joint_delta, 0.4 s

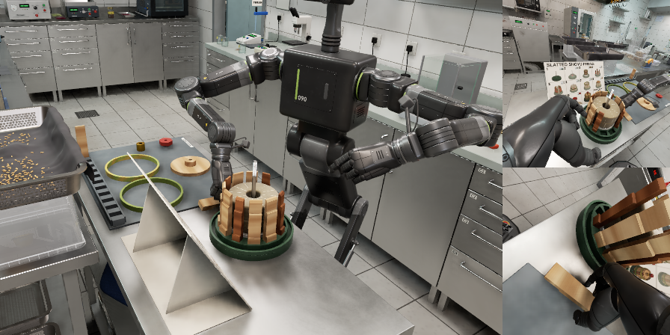R joints 66 40 -88 108 55 -61 -3, 428 -111 23, 15 -34 -93, 34 90 -28, 30, tips 15 15 125, 15 78 125, 6 44 74, -10 40 66, -21 39 60. L joints 82 75 -74 86 137 -72 -8, 431 318 292, -35 -62 -70, -87 49 0, 43, tips 15 -7 124, 15 -86 125, 6 -44 74, -10 -40 66, -22 -39 59. Torso joints 368. Base. Camera 1310 689 741, -71 -54 -45, -62 78 5

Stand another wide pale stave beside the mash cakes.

R499499499498500500498487t500509500i500491500m500500499r500500499l501500499 L500500500500500500500499t500500500i500500500m500500500r500500500l500500500 B500500500
